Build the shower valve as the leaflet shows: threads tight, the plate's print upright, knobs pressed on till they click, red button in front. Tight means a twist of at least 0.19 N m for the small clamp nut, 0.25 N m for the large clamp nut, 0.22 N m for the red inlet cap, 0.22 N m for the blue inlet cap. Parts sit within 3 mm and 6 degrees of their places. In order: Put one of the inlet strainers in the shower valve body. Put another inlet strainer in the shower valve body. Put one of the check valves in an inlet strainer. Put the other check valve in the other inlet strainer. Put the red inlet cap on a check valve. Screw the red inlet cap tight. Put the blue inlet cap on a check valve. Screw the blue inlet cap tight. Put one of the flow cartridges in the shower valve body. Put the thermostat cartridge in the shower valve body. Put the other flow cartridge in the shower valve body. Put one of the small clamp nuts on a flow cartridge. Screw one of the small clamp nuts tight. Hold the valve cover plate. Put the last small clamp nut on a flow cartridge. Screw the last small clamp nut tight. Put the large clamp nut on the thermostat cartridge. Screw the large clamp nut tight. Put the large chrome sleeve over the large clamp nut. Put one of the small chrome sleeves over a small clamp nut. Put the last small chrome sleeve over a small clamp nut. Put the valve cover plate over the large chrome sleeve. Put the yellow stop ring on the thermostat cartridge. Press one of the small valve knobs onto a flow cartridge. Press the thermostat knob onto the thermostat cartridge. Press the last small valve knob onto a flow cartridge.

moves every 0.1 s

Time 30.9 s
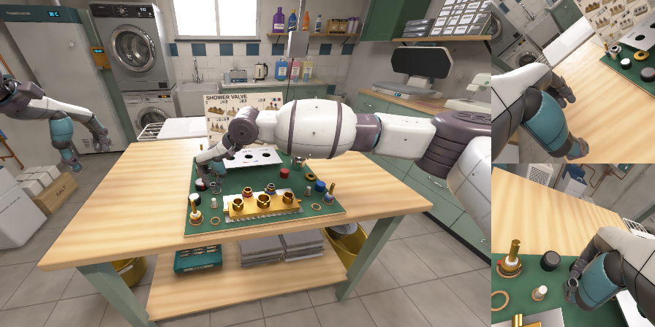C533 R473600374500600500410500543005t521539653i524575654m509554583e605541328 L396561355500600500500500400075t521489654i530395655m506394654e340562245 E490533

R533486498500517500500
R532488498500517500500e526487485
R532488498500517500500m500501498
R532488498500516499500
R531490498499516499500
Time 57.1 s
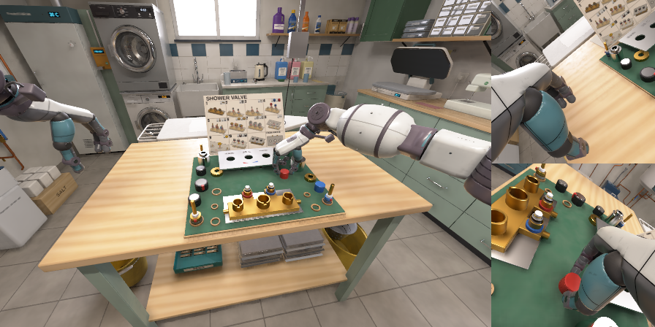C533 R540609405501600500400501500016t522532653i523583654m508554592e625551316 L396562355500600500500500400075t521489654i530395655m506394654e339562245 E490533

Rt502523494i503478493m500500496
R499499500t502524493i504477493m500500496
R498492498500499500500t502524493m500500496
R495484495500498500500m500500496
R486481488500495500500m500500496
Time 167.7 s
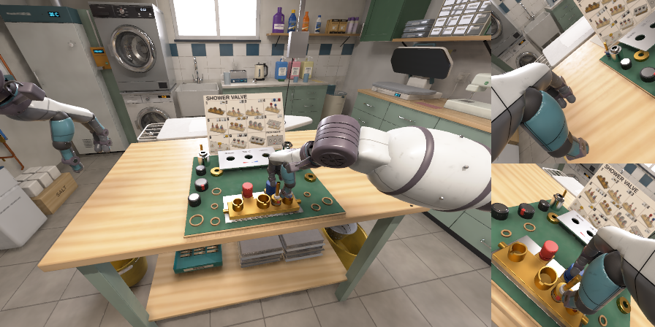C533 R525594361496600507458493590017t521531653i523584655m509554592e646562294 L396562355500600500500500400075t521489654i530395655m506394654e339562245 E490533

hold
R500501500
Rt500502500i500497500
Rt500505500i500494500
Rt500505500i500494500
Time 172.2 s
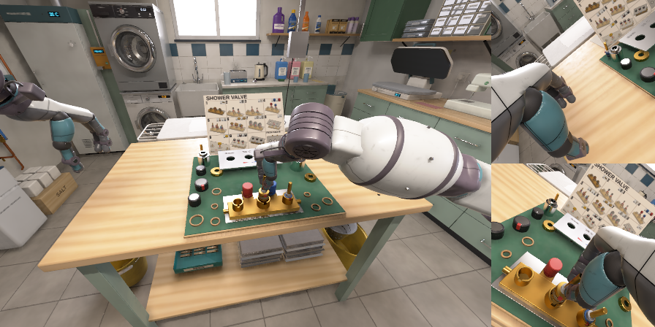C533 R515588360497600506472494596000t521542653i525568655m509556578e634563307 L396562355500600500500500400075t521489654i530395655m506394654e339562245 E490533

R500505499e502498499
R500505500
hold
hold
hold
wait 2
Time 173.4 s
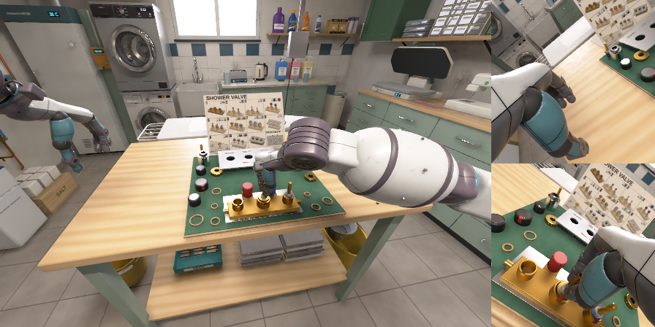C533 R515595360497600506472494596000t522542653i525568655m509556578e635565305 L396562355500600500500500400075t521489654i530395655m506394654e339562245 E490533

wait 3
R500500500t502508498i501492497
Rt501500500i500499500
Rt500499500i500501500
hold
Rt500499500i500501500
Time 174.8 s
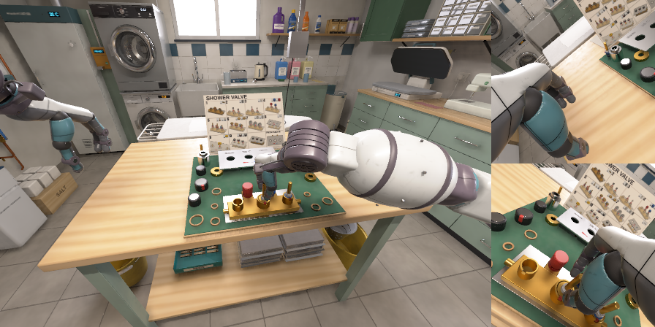C533 R514595360497600506472494596015t521533653i523582655m509555585e635566305 L396562355500600500500500400075t521489654i530395655m506394654e339562245 E490533

Rt500502500m500500506
R500494500500501500500t500502500m500500506
R499484501500502500500t500502500
R497471504499505500500t500498500i499503500
R494461508499508500500t500497500e482483519
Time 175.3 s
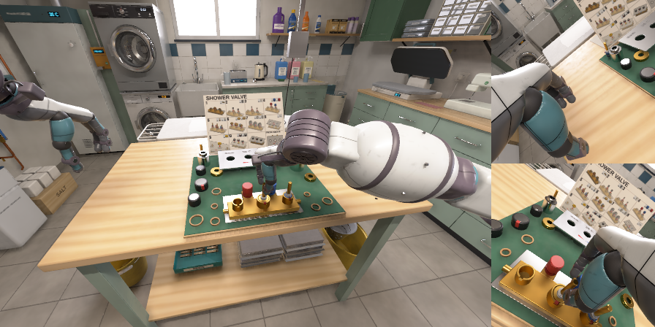C533 R514589360497600505476494597013t521535653i523582655m509554592e632563308 L396561355500600500500500400075t521489654i530395655m506394654e339562245 E490533

R488457515499510500500e475480525
R481458522499511500500i500501500m500500501e465481530
R476463528499511500500e457483532
R472469533499511499500e455483531
R469476536500511499500e451484529
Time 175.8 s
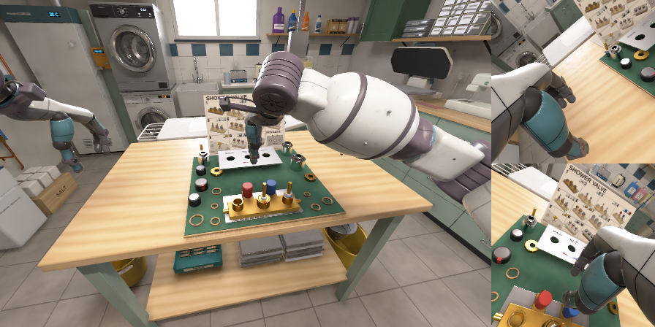C533 R504568373498600503495496600017t521532653i523584655m509554593e614554323 L396562355500600500500500400075t521489654i530395655m506394654e339562245 E490533

R467481538500512499500e450486526
R466487539500512500500e449488523
R466491540500511500500e451489519
R466496540500511500500e449490517
R465498541501511500500e449490514
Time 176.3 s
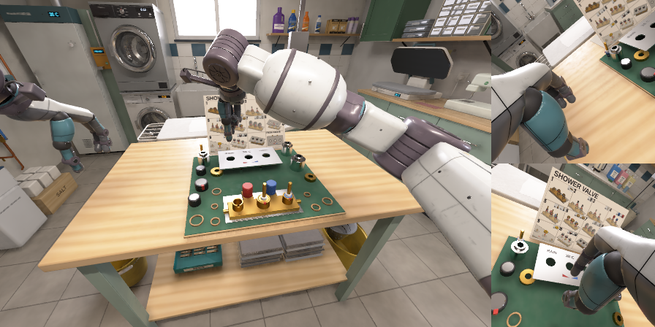C533 R486560394498600501517499599017t521532653i523584655m509554593e586547335 L396562355500600500500500400075t521489654i530395655m506394654e339562245 E490533

R464502541501511499500e449490511
R465504541501511499500
R465509540501511500500
R466512540501511500500
R467516540501511500500
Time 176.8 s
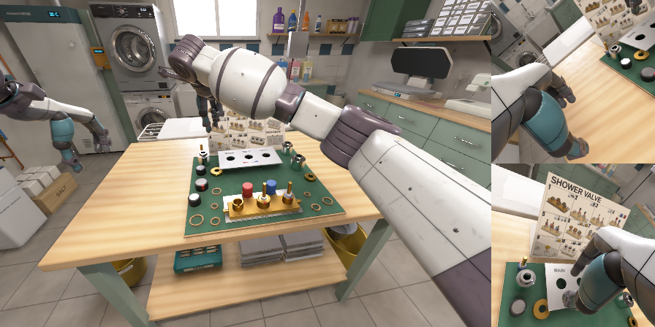C533 R467563416499600500537500593017t521532653i523584655m509554593e555542340 L396562355500600500500500400075t521489654i530395655m506394654e340562245 E490533

R467520539501511500500e439495497
R469524536502511500500e439496494
R472526532502511500500e439497490
R476529527502510500500e443495487
R482531521502508499500e449493486
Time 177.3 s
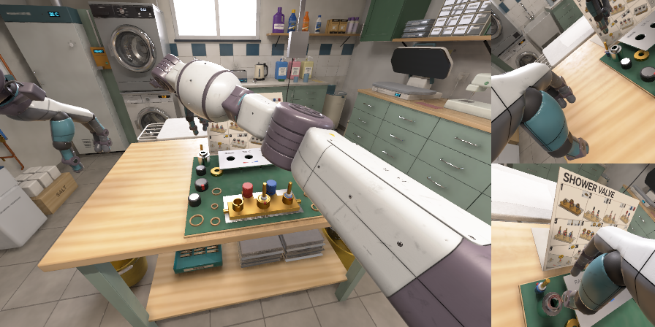C533 R451575434499600498555502583017t521532653i523584655m509554593e521539335 L396562355500600500500500400075t521489654i530395655m506394654e340562245 E490533

R486532517502507499500e449498483
R491529512502507500500e457504483
R495525507501506500500
R499517504
R500508502
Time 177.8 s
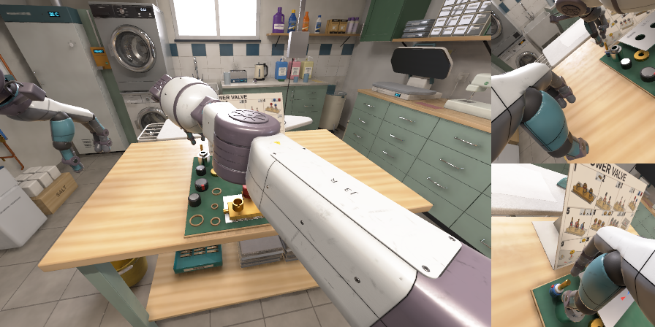C533 R446588439499600498564502577017t521532653i523584655m509554593e499540326 L396562355500600500500500400075t521489654i530395655m506394654e340562245 E490533

hold
hold
hold
hold
R499501500
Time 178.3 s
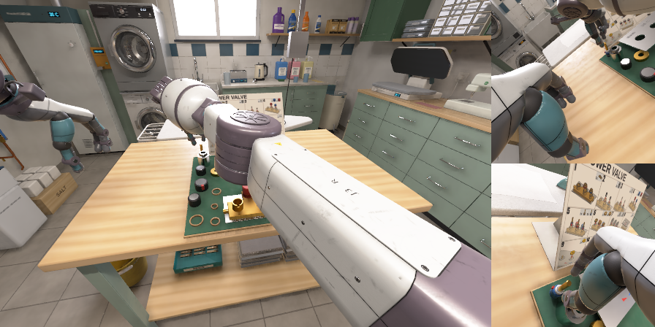C533 R447589440500600499564501577017t521532653i523584655m509554593e499540326 L396562355500600500500500400075t521489654i530395655m506394654e340562245 E490533

R499501500
hold
hold
R502508502503501498500
R504516503505501496500
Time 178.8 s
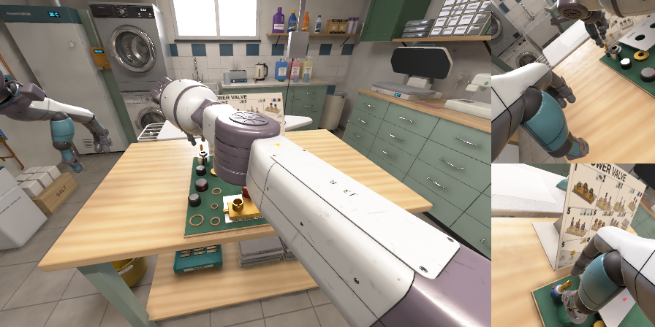C533 R447590440501600501564499576017t521532653i523584655m509554593e499541326 L396562355500600500500500400075t521489654i530395655m506394654e339562245 E490533

R504519502504500497500
R502516501503500498500
R501514501
R499513499
R499507499
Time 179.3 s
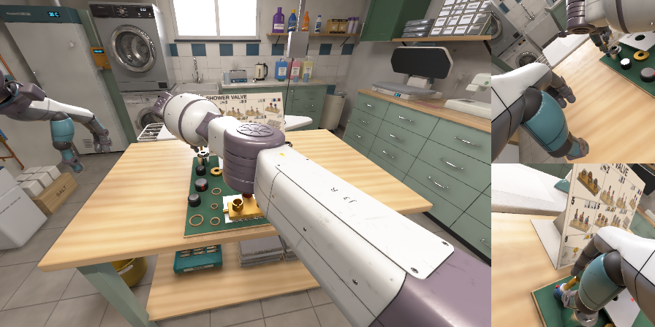C533 R448599441505600506565493576017t521532653i523584655m509554593e502547328 L396562355500600500500500400075t521489654i530395655m506394654e339562245 E490533

hold
hold
Rt500503500i500497500
Rt500504500i500495500
Rt500504500
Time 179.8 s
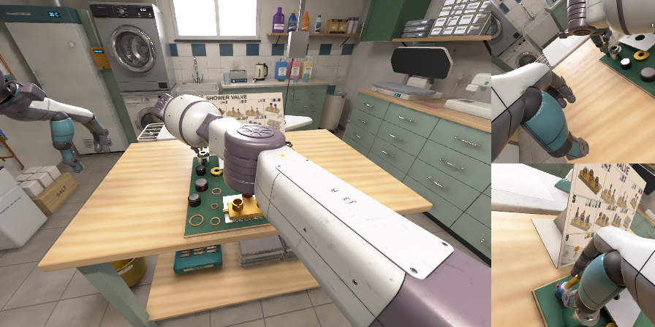C533 R448599441505600506565493576014t521534653i523582655m509554593e503547328 L396562355500600500500500400075t521489654i530395655m506394654e339562245 E490533

Rt500504500i501495500
Rt500503500i501495500
Rt500503500i501495500
Rt500503500i500495500
Rt500503500i500495500
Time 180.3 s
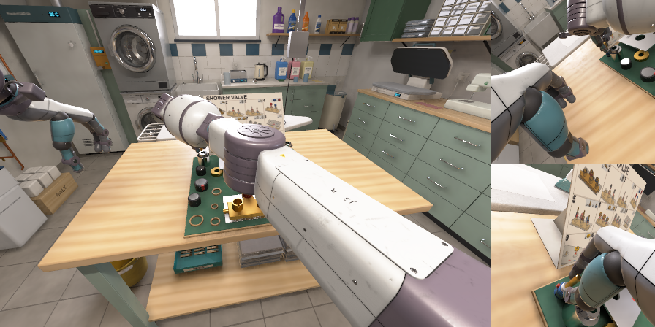C533 R448599441505600506565493576005t522539653i524575655m509554593e503547328 L396562355500600500500500400075t521489654i530395655m506394654e339562245 E490533

Rt500504500i501495500
Rt500504500i501495500
Rt500504500i501495500
Rt500502499i500496498
Rt500508497i501490496m500500497
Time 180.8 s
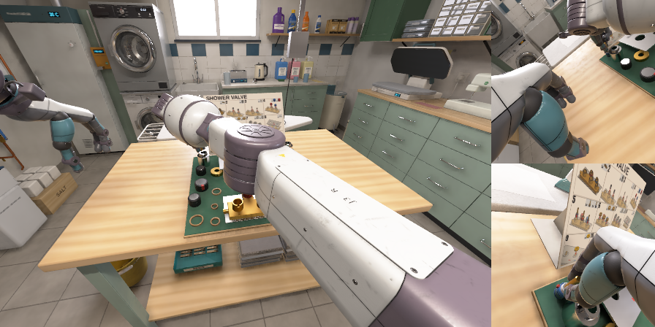C533 R448599441505600506565493576000t522542653i525570656m509554593e503547328 L396562355500600500500500400075t521489654i530395655m506394654e339562245 E490533

Rt501514495i502485494m500499496
R500495500500499500500t502516495
R501486500500497500500m500500496
R501478499500493500500i502485495m500500496
R502472497500488501500m500500496
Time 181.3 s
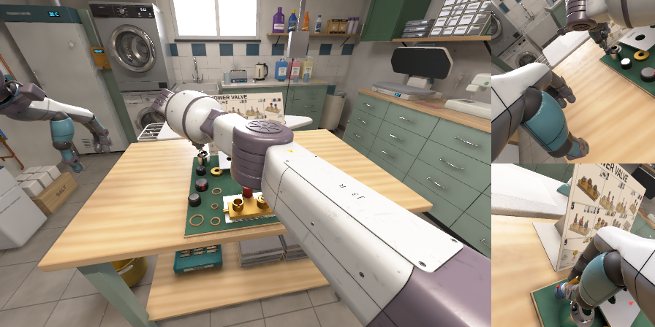C533 R448594441505600506560492579000t521543652i524569655m509554587e508545330 L396562355500600500500500400075t521489654i530395655m506394654e340562245 E490533

R504470495500484501500m500500496e549487518
R506469492499482500500e551485514
R507469488499481500500m500500496
R508470485499481501500
R510472482499481501500m500500497
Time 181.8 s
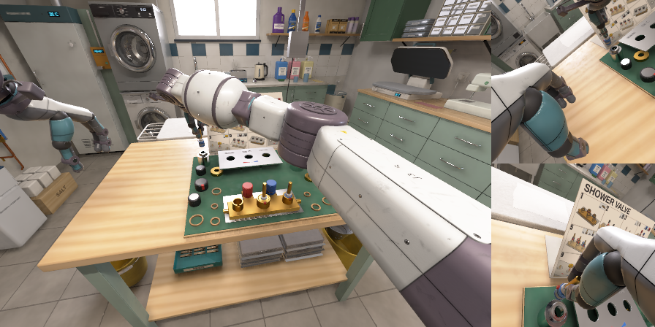C533 R451578435503600508531492595000t521542653i524569655m509554582e535539338 L396561355500600500500500400075t521489654i530395655m506394654e340562245 E490533

R511474480499481501500
R512477478499481501500m500501498
R513479477499481501500e543494502
R514482476499482501500e544494499
R514483474499482500500
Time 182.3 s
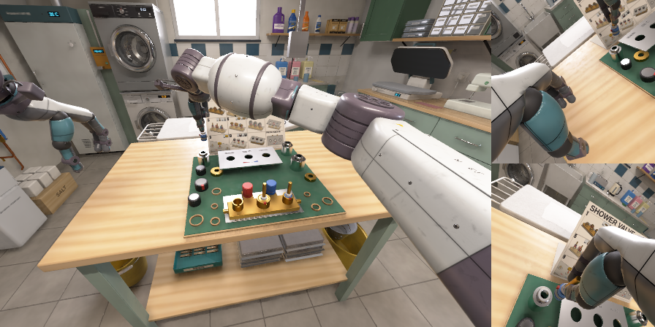C533 R457566423500600509497491600000t521542653i524569655m509555579e560536339 L396562355500600500500500400075t521489654i530395655m506394654e339562245 E490533

R514485473499481500500
R515487473498481500500
R516489473498481501500
R515491472499481501500
R516492471499481500500e536502492
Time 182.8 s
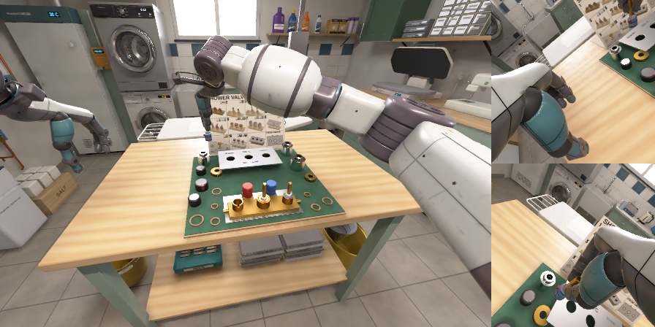C533 R465560408497600508462491592000t521542653i524569655m509555579e580538337 L396562355500600500500500400075t521489654i530395655m506394654e339562245 E490533

R516493471498481500500e532501492
R516494471498481500500e531505491
R516496471499481500500e529507491
R516498471499481500500e529508490
R516500471498481501500e526508490
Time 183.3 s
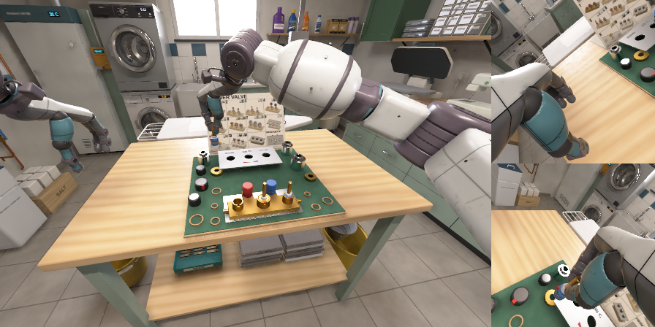C533 R474557392496600507432492573000t521543653i525569655m509555579e597539331 L396561355500600500500500400075t521489654i530395655m506394654e339562245 E490533

R516501471498481501500
R516503471499482500500
R516504471499482500500
R515506472498481500500
R515508472498481500500t504515495m500501499
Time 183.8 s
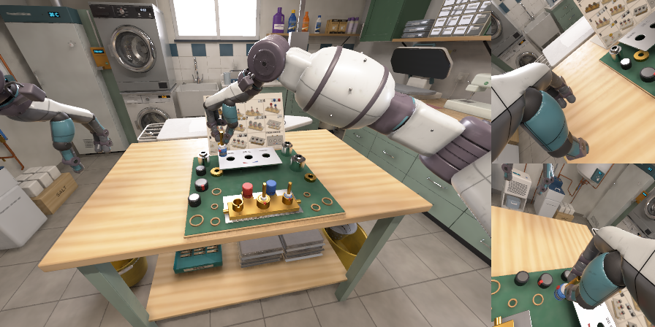C533 R482559376493600505411492546000t521543653i525568655m509555579e610545326 L396562355500600500500500400075t521489654i530395655m506394654e339562245 E490533

R515510472499481500500
R515513473499481500500e517510490
R514516474499481500500
R513519477499481499500
R511522479498481499500
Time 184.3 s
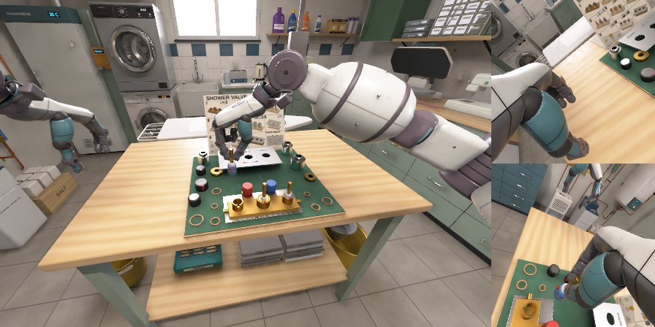C533 R490566362493600503401493512000t522543652i524569655m509556578e618552320 L396562355500600500500500400075t521489654i530395655m506394654e339562245 E490533

R509525483498482500500
R507528488499482500500
R504526492499485500500
R501520496499489499500
R500512499499493499500
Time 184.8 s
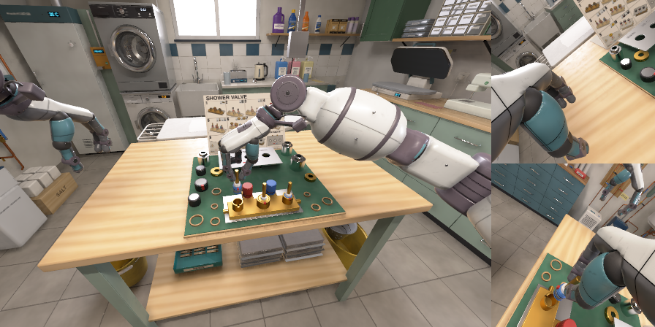C533 R493579355493600500402493483000t522543652i524569655m509556578e619561319 L396562355500600500500500400075t521489654i530395655m506394654e339562245 E490533

hold
hold
hold
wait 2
R501500500
hold
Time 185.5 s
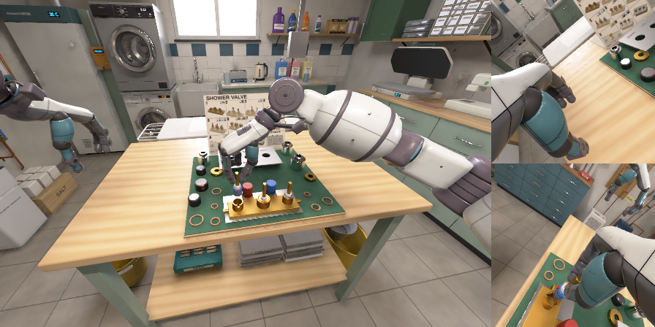C533 R493580355493600499402493481000t522543652i524569655m509556578e618561319 L396562355500600500500500400075t521489654i530395655m506394654e340562245 E490533

hold
hold
R500509500500503500500e505499497
R499518500500505500500
R499517500500504500500
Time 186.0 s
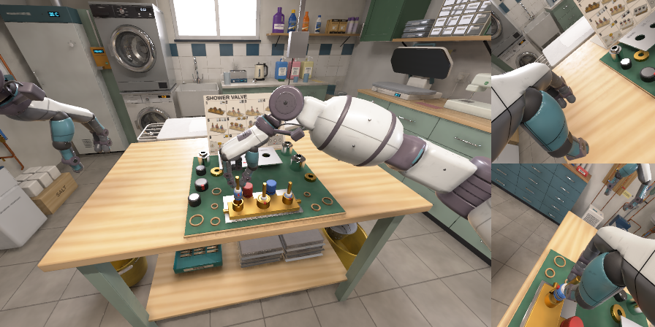C533 R493585355493600499401493485000t522543652i524569655m509556578e620562318 L396562355500600500500500400075t521489654i530395655m506394654e339562245 E490533

R500513500
R500510500500501500500
R500510499
R500512500
R500514500
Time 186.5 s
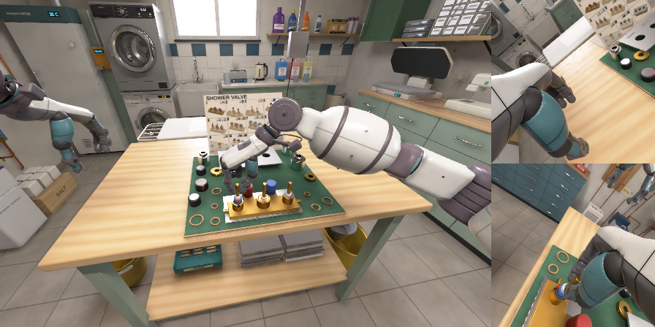C533 R493591355493600499401493486000t522543652i524569655m509556578e621565317 L396562355500600500500500400075t521489654i530395655m506394654e340562245 E490533

R500513500
R500511500
R500506500
hold
hold
Rt502511497i502489496
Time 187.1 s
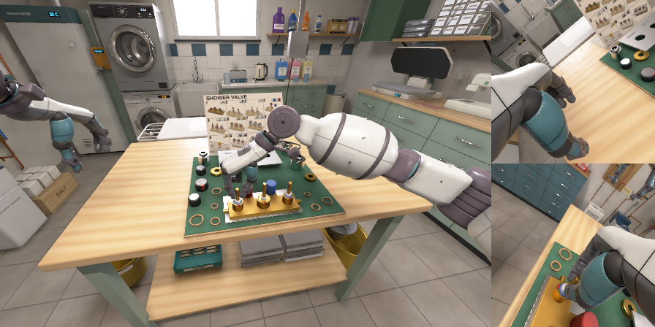C533 R493595355493600499401493486000t522542653i525569655m509556578e621567316 L396562355500600500500500400075t521489654i530395655m506394654e339562245 E490533

Rt501504499i501496499
Rt500499500i500501500
hold
Rt500499500
Ri500501500
Rt500497500i499503500
Rt501493500i499509499m500498503
Rt500492500i498510499m500499505
Rt500495501i499508500m500499510
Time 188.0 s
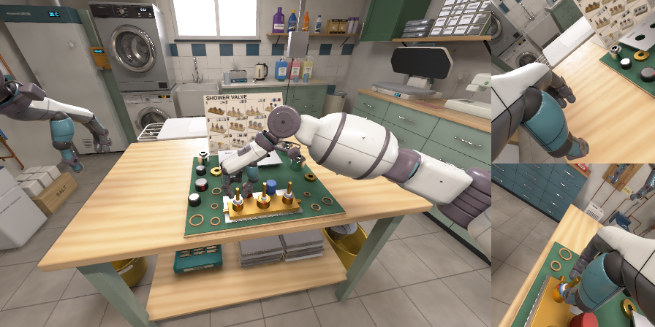C533 R493595355493600499401493486010t522535653i523578654m509554581e621567316 L396562355500600500500500400075t521489654i530395655m506394654e339562245 E490533

Rt500499500i500503500
Rt500502500m500500504
R500499500m499500503
R500491500500502500500m499500503
R500482501500505500500t500497500i499504500
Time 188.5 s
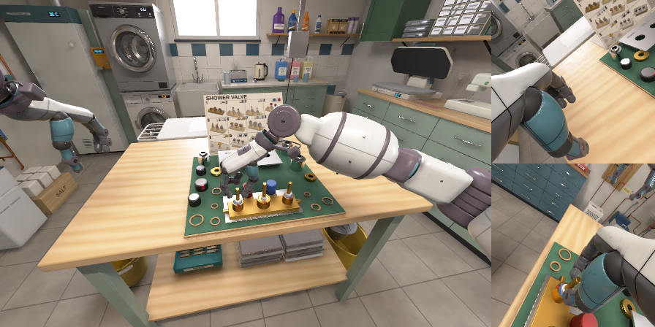C533 R493593355493600499401493488012t522535653i524581654m508554590e621567316 L396562355500600500500500400075t521489654i530395655m506394654e339562245 E490533

R498474504500511500500t500493500i499507500m500500503e504484501
R496472508500515500500t500490500i499510500e501481503
R493474515500517499500t500489500i499511500m500500502e496482506
R489480522499518499500t500489500i499511500e491485509
R487489528499519500500t500489500i499511500
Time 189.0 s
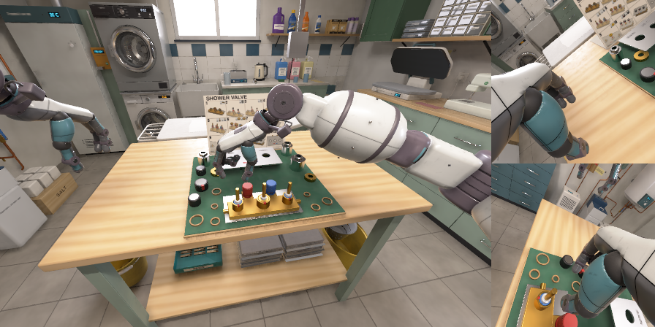C533 R490580362494600500401495515031t521522653i522594654m508554593e619558319 L396562355500600500500500400075t521489654i530395655m506394654e339562245 E490533

R485498531500519500500t500489500i499511500
R485504532500518499500
R486508531500518499500
R486512530501519499500i500501500e484498509
R486514529501519499500e483498509
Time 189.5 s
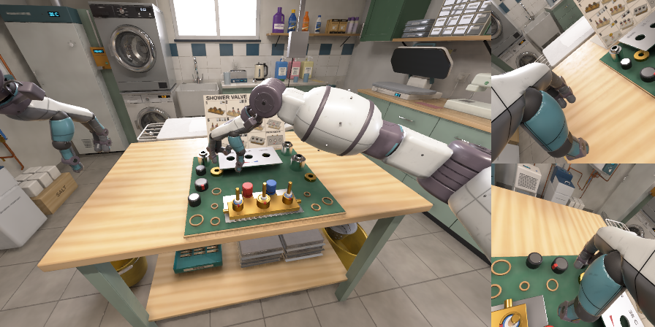C533 R483582379496600500413497549047t522512653i521605654m508554593e610556325 L396562355500600500500500400075t521489654i530395655m506394654e340562245 E490533

R486515529501518499500e482501509
R486517528500518500500e481502509
R487518528500519499500e479504509
R487518528501519499500e477505509
R486519527501518499500
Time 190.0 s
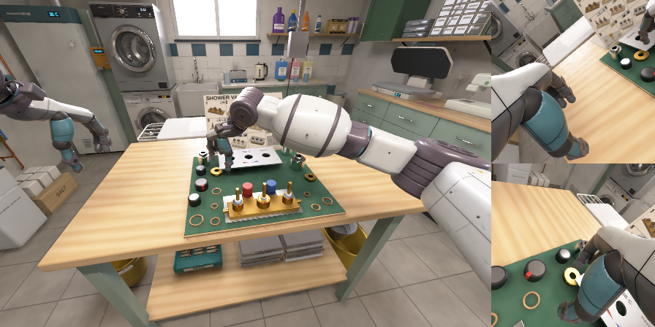C533 R476591395498600500435499576048t521511653i521605654m508554593e598557330 L396562355500600500500500400075t521489654i530395655m506394654e339562245 E490533

R487519527501518499500
R488520526500518499500
R489519523500517499500
R491516518501513499500
R494511512501509499500
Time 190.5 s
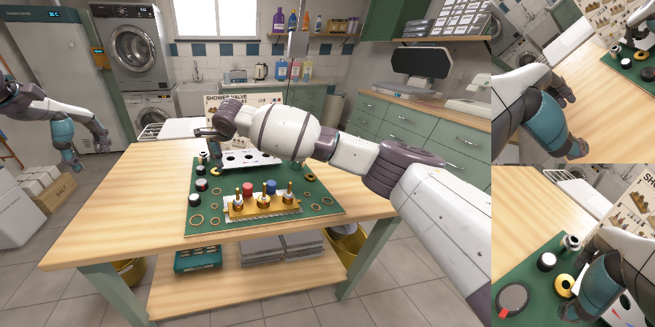C533 R470600408499600500461500592048t521511653i521605654m508554593e585560334 L396562355500600500500500400075t521489654i530395655m506394654e340562245 E490533

R498506505
R499502501e498497501
hold
hold
R501509502
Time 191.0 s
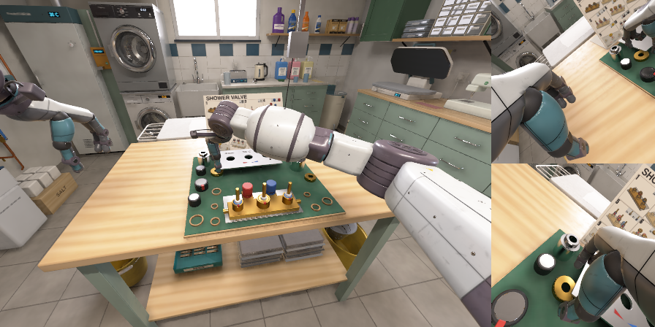C533 R469601409499600500465500594048t521511653i521605654m508554593e583560335 L396562355500600500500500400075t521489654i530395655m506394654e339562245 E490533

R501516505500500499500
R501518505
R500514503
R500511501
R500509500
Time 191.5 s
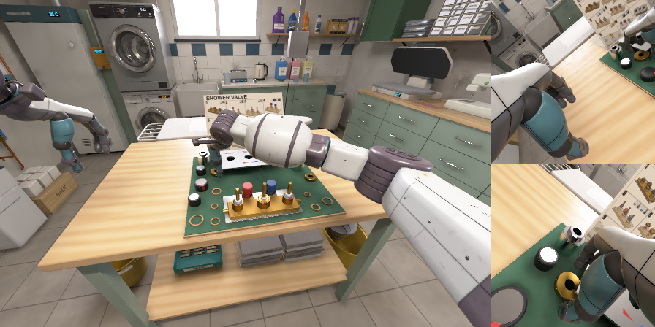C533 R469609411500600500465500594048t521511653i521605654m508554593e582564334 L396562355500600500500500400075t521489654i530395655m506394654e340562245 E490533

R500508500
R500508500
R500505500
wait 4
R500500500t500503500i500498500
Rt500506500i500494500
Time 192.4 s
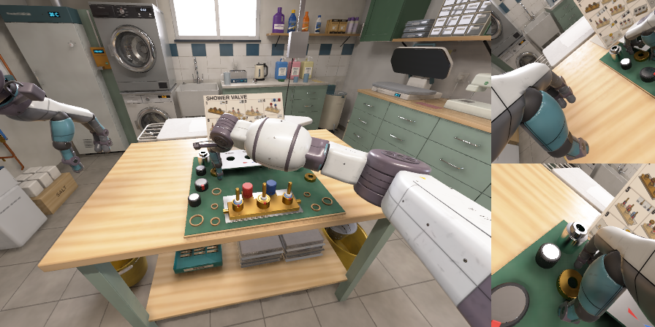C533 R469612411500600500465500594047t521512653i521605654m508554593e582565334 L396562355500600500500500400075t521489654i530395655m506394654e339562245 E490533

R500499500t500510500i500491500
R500491500500499500500t500512500i501489500
R500482499500496500500t500511500i501489500e502488502
R502474498500491500500t500506499m500500499e508484501
R505470495500486500500t500497500i499500500m501500500
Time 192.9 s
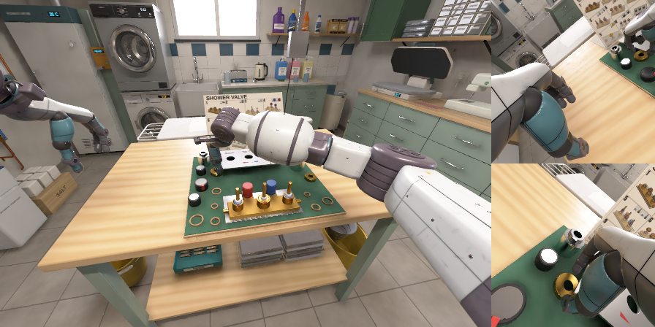C533 R469605411500600500459500591026t521526653i522590655m508554593e583561334 L396562355500600500500500400075t521489654i530395655m506394654e340562245 E490533

R509468491500483500500t500498500i500499500m501500500
R512469487500482500500t500502501i500498500m500500501
R516472483500482500500
R518476480499482500500t501506499i501494499m499500499
R520480478499482500500t501514497i502486497m500500496
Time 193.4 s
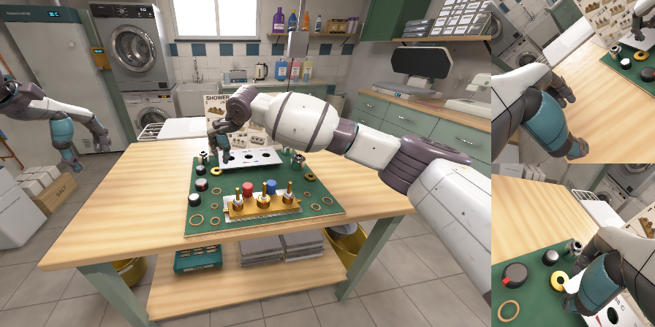C533 R476589403501600501431500573023t522527653i522588654m509554593e595556332 L396561355500600500500500400075t521489654i530395655m506394654e339562245 E490533

R522483476499482500500t499500500i500501500m500501500e527494490
R523486475499482501500t499497501m500500501e527495489
R523487475499482501500
R524490474499482500500m500500501
R524493473498482499500
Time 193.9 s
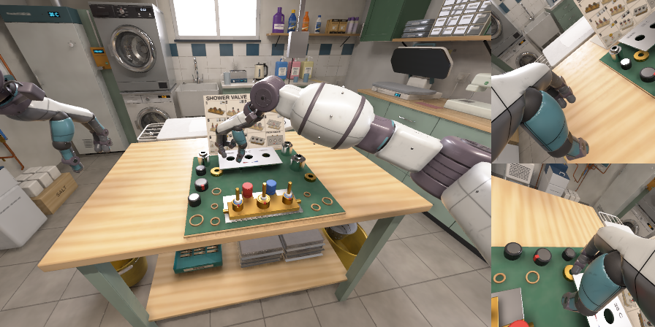C533 R488582389500600502411499545023t521528653i522589654m508554593e609554325 L396562355500600500500500400075t521489654i530395655m506394654e339562245 E490533

R524495473498482499500
R524495473499482500500
R524496473499481500500
R524497473498481499500e519499488
R524499473498482499500e518500488
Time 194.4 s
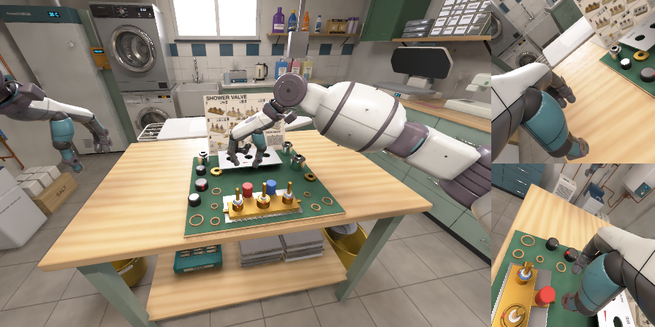C533 R501579374500600502401500512023t521528653i522589654m509554593e620556318 L396562355500600500500500400075t521489654i530395655m506394654e339562245 E490533

R524499473498482500500e515503489
R523501474498482500500e514505489
R522501476499484499500e513502490
R517501481499488499500
R511501487499492499500
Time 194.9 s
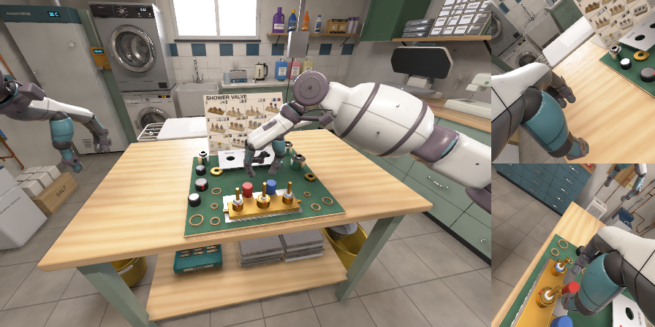C533 R513579361500600501402500483023t521528653i522589654m509554593e629557312 L396561355500600500500500400075t521489654i530395655m506394654e339562245 E490533

R505501493499495499500
hold
hold
R500500500499500500500
hold
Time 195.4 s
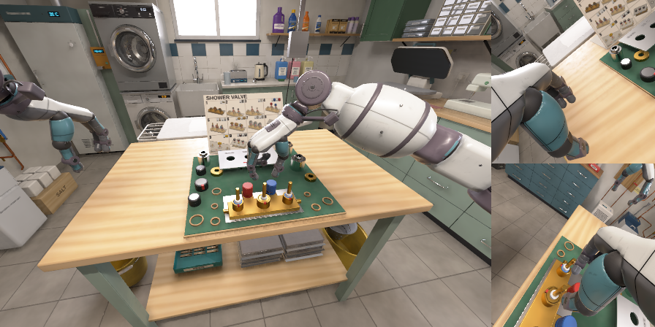C533 R514579359500600500402500478023t521528653i522589654m509554593e629557312 L396561355500600500500500400075t521489654i530395655m506394654e340562245 E490533

R500500501500501500500t500497500i499502500
R495503505500504500500t500494500i499505500
R490505510500509500500t500491500i499508500
R485508516500514500500t500489500i499510500
R481509521500517500500t501489500i500511500
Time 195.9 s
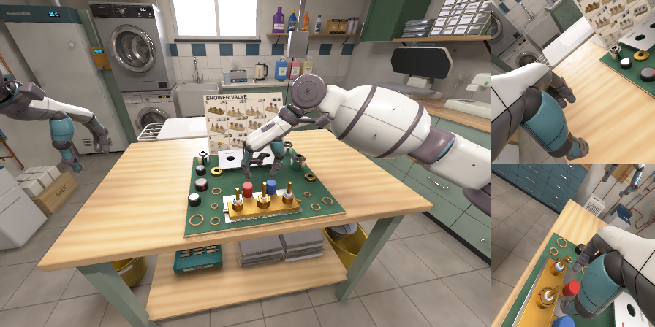C533 R510581363501600500400501491035t521520653i521597654m509554593e627558313 L396561355500600500500500400075t521489654i530395655m506394654e339562245 E490533

R479510523500518500500t500492500
R478510523501519501500e489498508
R479510522501519501500t500498500
R479509523501519501500
R478511523501520500500
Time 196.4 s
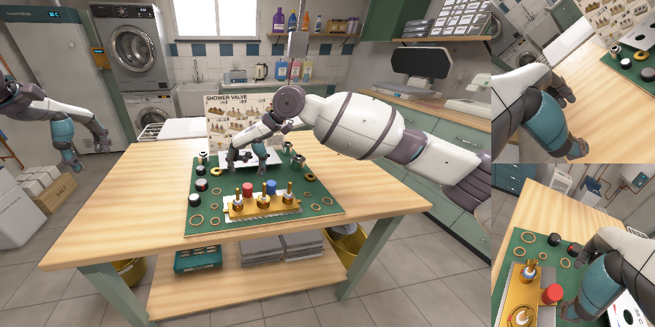C533 R499587376500600499403501526047t521511653i522604654m509554593e620558319 L396562355500600500500500400075t521489654i530395655m506394654e339562245 E490533

R478511523501520500500
R478511523501519501500
R479510523502519501500
R479511522501519500500e480499511
R478511522501519500500e478498512
